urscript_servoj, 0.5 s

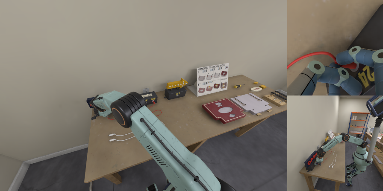R joints -30 55 63 -21 40 45, 616 326 33, 32 -1 -95, 95 -1 32, 17, tips 0 27 99, 11 5 130, -10 4 131. Torso joints 273. Base. Camera 52 184 709, 70 -23 -67, -31 -95 0
servoj([-0.5289, 0.9601, 1.1076, -0.3655, 0.7063, 0.7793])
rq_move(224)
set_thumb([0.000, 0.027, 0.099])
set_index([0.011, 0.005, 0.130])
set_middle([-0.010, 0.004, 0.131])
set_torso([0.273])
set_base([0.000, 0.000, 0.0000])

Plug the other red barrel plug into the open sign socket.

servoj([-0.5307, 0.9571, 1.1154, -0.3663, 0.7043, 0.7821])
rq_move(210)
set_thumb([0.000, 0.028, 0.100])
set_index([0.016, 0.009, 0.132])
set_middle([-0.016, 0.008, 0.133])
